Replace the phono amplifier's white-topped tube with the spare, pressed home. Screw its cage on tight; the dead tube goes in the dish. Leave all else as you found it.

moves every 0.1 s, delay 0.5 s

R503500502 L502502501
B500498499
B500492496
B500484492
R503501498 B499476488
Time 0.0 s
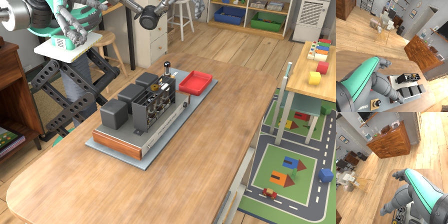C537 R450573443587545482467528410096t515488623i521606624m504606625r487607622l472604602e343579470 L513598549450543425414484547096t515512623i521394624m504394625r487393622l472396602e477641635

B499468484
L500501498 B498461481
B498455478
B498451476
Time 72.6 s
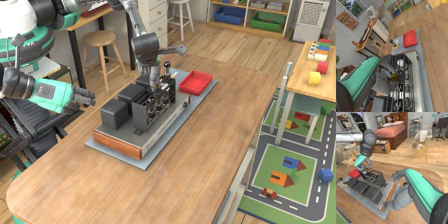C537 R435620423523571567594500467069t515505624i524589626m506589625r490540566l478539559e320614393 L486637467500600500500500400018t515472624i524438626m506440625r490457556l478458551e454576517

L499497499500502500500t500501500i500498500m500498500
L499499500500514500500t500502500i500498500m500498499e500492505
L501499501500534500500t500503500i500497500m500497500
L501499501500550500500t500505500i500493500m500492500r500500503l500501503e504477528
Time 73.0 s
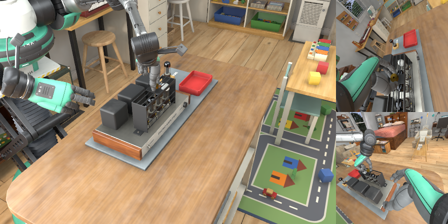C537 R435621423523571567594500467069t515505624i524589626m506589625r490540566l478539559e320614393 L486636467500600500499500400019t515473624i524438626m506439625r490457556l478458551e454575517

L500499501500557500500i500495499r500501504
L500499500500558500500r500502508l501502506e505479541
L501500500499558500500t500500501l501501503
L501500500500558500500t500498500l500500502e505489548
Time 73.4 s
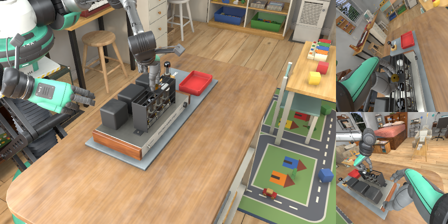C537 R435620423523571567594500467069t515505624i524589626m506589625r490540566l478539559e320614393 L487636467500600500478500402024t515475624i524435626m506437625r490458556l478458551e455572520

L500500500500558500500r500500502l500500502
L500500500500557500500t500498500r500500502e504502553
L500500501499557501500
L500500501499557501500l500500502e501513551
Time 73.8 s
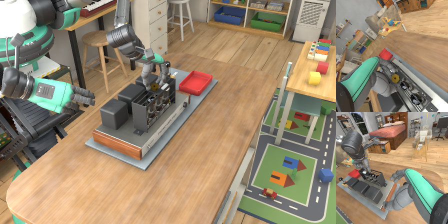C537 R435621423523570567594500467069t515505624i524589626m506589625r490540566l478539559e320614393 L487636467500600500415500448034t515479624i524430625m506430625r490460563l479460556e457565535

L501500501499556500500
L501500500499553500500
L501500500500549500500l501501501
L501499500499546501500
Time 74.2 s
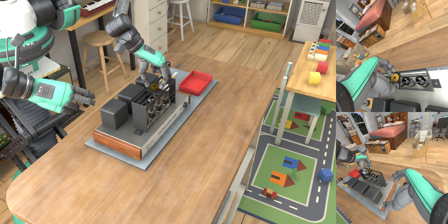C537 R435621423523571567594500467069t515505624i524589626m506589625r490540566l478539559e320614393 L487636467500600501403500525032t515477624i524430625m506430625r490460566l478460558e460565556

L501500500499544501500e507531507
Re500499500 L501500500499544501500e509537499
L500501501500546501500e510538489
L500501501500551501500
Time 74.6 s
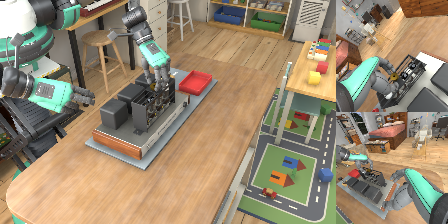C537 R435620423523571567594500467069t515505624i524589626m506589625r490540566l478539559e320614393 L486636467501600501453500588032t515476624i524430625m506430625r490460566l478461560e460572570

L499501500500556501500
L499500499500558501500
L498500499499554500500
L499500499499539500500
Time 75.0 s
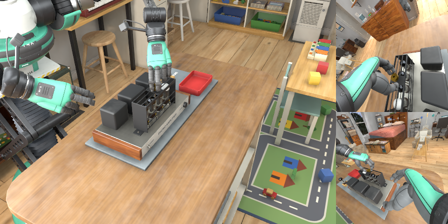C537 R435621423523571567594500467069t515505624i524589626m506589625r490540566l478539559e320614393 L487635467501600500505500600032t515476625i524430625m506430625r490460566l479461560e463585570

L499500500500522500500
L500499501501509500500
hold
hold
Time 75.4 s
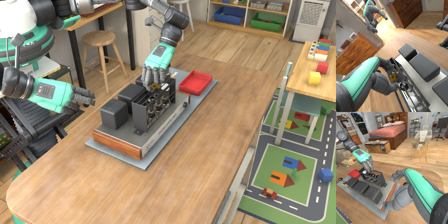C537 R435621423523571567594500467069t515505624i524589626m506589625r490540566l478539559e320614393 L486636467500600500573500569032t515476625i524430625m506430625r490460566l479461560e466592553

hold
hold
hold
hold
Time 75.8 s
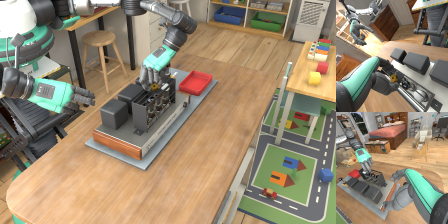C537 R435621423523571567594500467069t515505624i524589626m506589625r490540566l478539559e320614393 L486636467500600500585500553032t515476624i524430625m506430625r490460566l479461560e466592546

L500502501t500495500i500504500m500505500
L500503501500499500500
L500503501t500495500i500504500m500505500
L500502500500498500500t500495500i500504500m500505500
L500501500t500500499i500504501m500501500
L500500500500495500500i500504500
L500500500500476499500i499505500e500495527
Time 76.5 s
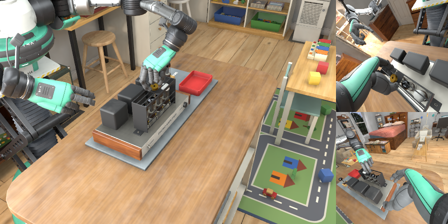C537 R435621423523571567594500467069t515505624i524589626m506589625r490540566l478539559e320614393 L486636467500600500585500553025t515473625i524433625m506433626r490460566l479461560e466593547

L501500500501455499500i499507499
L501499502500443500500t500499500i499501499m500502499
L500498501499442500500t500495499i500501499m500504498r500499499l500499499e492490547
L500498500499445500500t501491498i500502499m500506498r500500497l500500497
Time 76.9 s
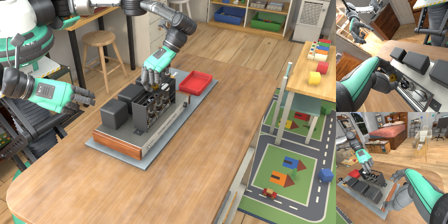C537 R435621423523571567594500467069t515505624i524589626m506589625r490540566l478539559e320614393 L486637467500600500583500556022t515473624i524437626m506435626r490460566l479461560e466593548

L499498499499449499500t500500501i500500501m500501501r500499500l500499500
L500498499499452499500t500499501i500502501m500503501r500500501l500500501e494484514
L500499499500452500500t499500502i500502501m500503501
L500499500500451500500t500497500i500505500m500505500
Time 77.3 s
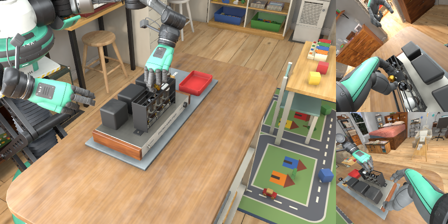C537 R435620423523571567594500467069t515505624i524589626m506589625r490540566l478539559e320614393 L487637467500600501528499596018t515472624i523441625m506436625r490460566l479461560e465590566

Re500499500 L499500500500447500500t500495500i500505500m500505500e504496484
L500499500500443500500t500495500i500506500m500505500
L500499499500441500500m500505500
L500499499501440499500t500496500m500505500e505488451
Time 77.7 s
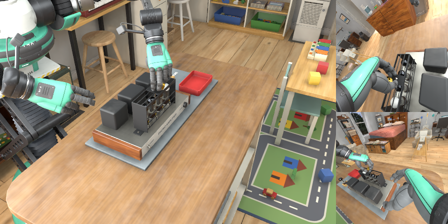C537 R435620423523571567594500467069t515505624i524589626m506589625r490540566l478539559e320614393 L487637467500600501461499592012t515468624i523443626m506440625r490460566l479461560e463584572

Re501504501 L499500500501440499500t500495500e502486445
L499500500501440500500t500495500
L499500501502440500500t500499500e495494445
L498500500502440501500t500495498i499503499m500503499r500500499l500500499e489488443
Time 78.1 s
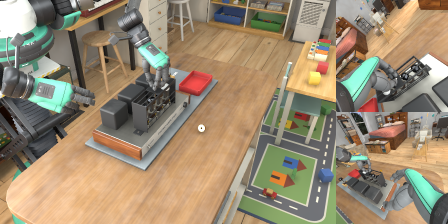C537 R435621423523571567594500467069t515505624i524589626m506589625r490540566l478539559e320614393 L487637467499600499409500541001t515463624i524448626m506446625r490460566l479461560e464582563

Re499498500 L497499500502440501500t501492497i499505498m500504498r500500497l500500497e482480445
L497498500501440501500t501488496i499506498m500505497l501500497e479483449
L498500500501440500500t500496499i500502499m500501499r500500497l501499497e483500455
L499498499500444500500t500497499r500500497l501499498
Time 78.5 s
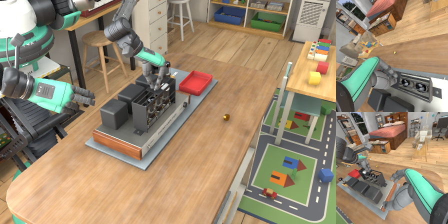C537 R435621423523571567594500467069t515505624i524589626m506589625r490540566l478539559e321615393 L487637467501600499413500451000t515460625i524449626m506449626r490460566l479461560e463578542

L499499500500464500500l500500498
L500500501500485500500r500499498l500500498
Ll500500499
hold
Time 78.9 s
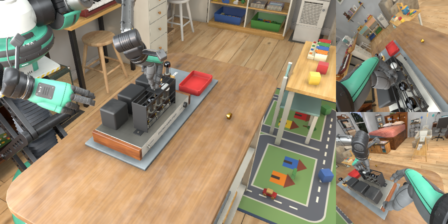C537 R435621423523571567594500467069t515505624i524589626m506589625r490540566l478539559e320614393 L486636467500600500468500405000t515458624i524450625m507450625r490460563l479460557e456573522

hold
L500488500t500500499i500499500m500498500r500500501l500500501e496488499
L502476501500502500500t500513501i502487502m500485502r500500502l500500502e493481498
L512472506500512500500t500527501i502472502m501476501l500501504e495478505
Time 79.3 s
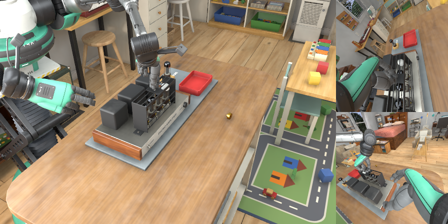C537 R435621423523571567594500467069t515505624i524589626m506589625r490540566l478539559e320614393 L486636467500600500500500400000t515459624i524450625m506450625r490459560l479460554e455577518

L523481513500524500500t500530501i500473500m500471500r500500502l500501504e501481515
L534488518500533500500i498477499m500478499r500500502l501501503
L539496520500538500500t500510499i498489498r500500502
L540500521501540500500i499494499r500500502
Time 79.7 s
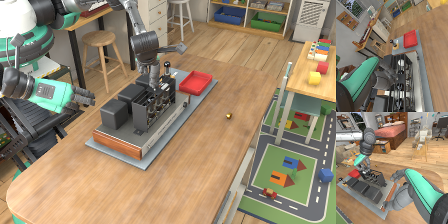C537 R435620423523571567594500467069t515505624i524589626m506589625r490540566l478539559e320614393 L487632467501600500499500400000t515461624i524447626m506446625r490459561l478460555e453573517

L540500520501541500500r500500502e508492540
L539502520500540500500e510499543
L539505520500540500500r500501501e512511550
L539511520499540499500e513520551
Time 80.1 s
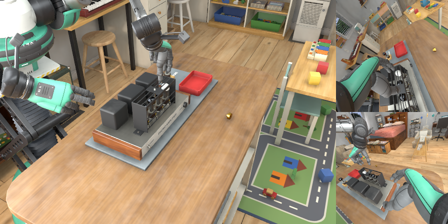C537 R435621423523571567594500467069t515505624i524589626m506589625r490540566l478539559e320614393 L498627473500600500459500409057t515489625i524417626m507417626r490459564l479461559e455566526

L539520519499540499500e509520546
L537529517499540500500
L535537515499540500500
L532545514499538499500
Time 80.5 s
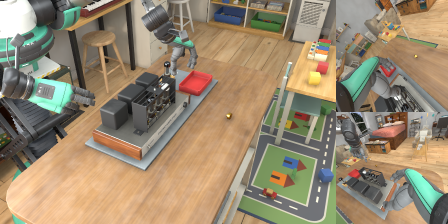C537 R435621423523571567594500467069t515505624i524589626m506589625r490540566l478539559e320614393 L516628481500600502413500451060t515491624i524416625m507415626r490460566l479461559e460566543

L531549513499536499500
L529549512499534500500
L527547511498532500500
L522538509498526500500
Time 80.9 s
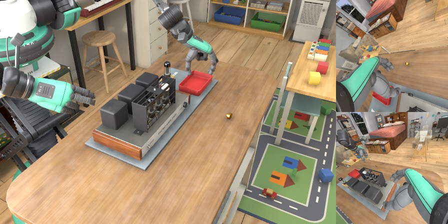C537 R435620423523571567594500467069t515505624i524589626m506589625r490540566l478539559e320614393 L529638486499600501400499497060t515491624i524416625m507415626r490460566l479461559e463575559

L516528507498519500500
L509515504499510499500e501510495
hold
hold
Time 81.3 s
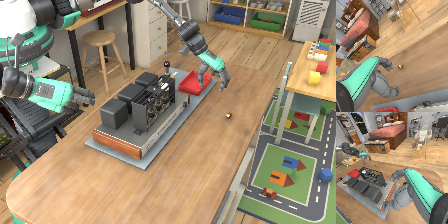C537 R435621423523571567594500467069t515505624i524589626m506589625r490540566l478539559e320614393 L541657491500600501410499544060t515491624i524416625m507415626r490460566l479461559e465588563

hold
hold
B503500500
B509501500
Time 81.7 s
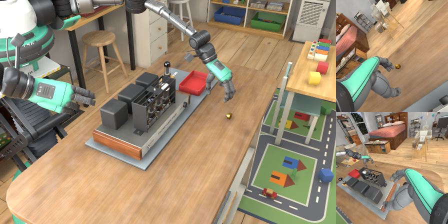C537 R435621423523571567594500467069t515505624i524589626m506589625r490540566l478539559e320614393 L546664492500600500419500559060t515491624i524416625m507415626r490460566l479461559e466593561

B518502500
B523503500
B523503500
B516502500
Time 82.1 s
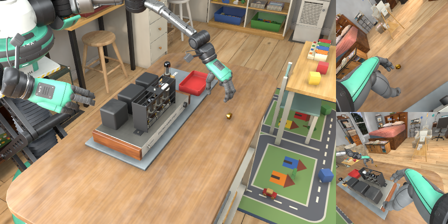C537 R435620423523571567594500467069t515505624i524589626m506589625r490540566l478539559e321614393 L546664492501600500419501559060t515491624i524416625m507415626r490460566l479461559e466593561

hold
hold
hold
hold
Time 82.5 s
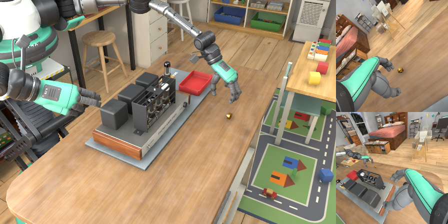C537 R443621419523571567594500467069t515505624i524589626m506589625r490540566l478539559e328614389 L553665488500600500419500559060t515491624i524416625m507415626r490460566l479461559e473593557

hold
hold
hold
hold
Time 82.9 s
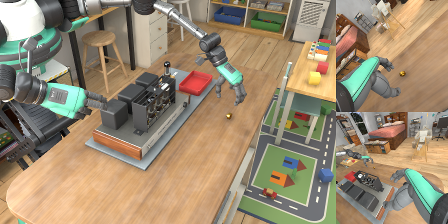C537 R443620419523571567595500467069t515505624i524589626m506589625r490540566l478539559e329614388 L554664488501600500419501559060t515491624i524416625m507415626r490460566l479461559e474593556

hold
hold
hold
hold
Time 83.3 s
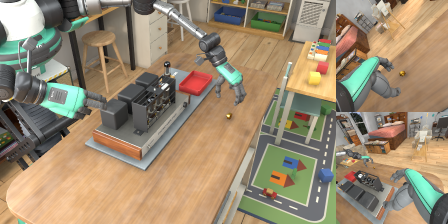C537 R444621418523571567594500467069t515505624i524589626m506589625r490540566l478539559e329614388 L555665487500600500419500559060t515491624i524416625m507415626r490460566l479461559e474593556

hold
hold
hold
L498508492500502500500
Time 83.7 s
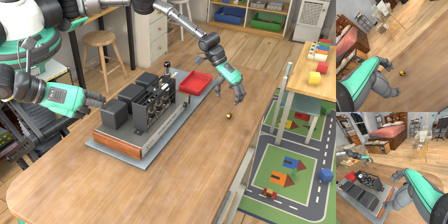C537 R444621418523571567594500467069t515505624i524589626m506589625r490540566l478539559e329614388 L554664487500600500419500559060t515491624i524416625m507415626r490460566l479461559e474593556

L497517486500503500500
L497523487
L500523494500501500500
L500521499
L499519501
L500511501
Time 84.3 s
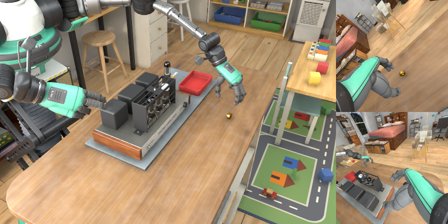C537 R444620418523571567594500467069t515505624i524589626m506589625r490540566l478539559e329614388 L554666486500600500420500560060t515491624i524416625m507415626r490460566l479461559e475595554

hold
hold
hold
hold
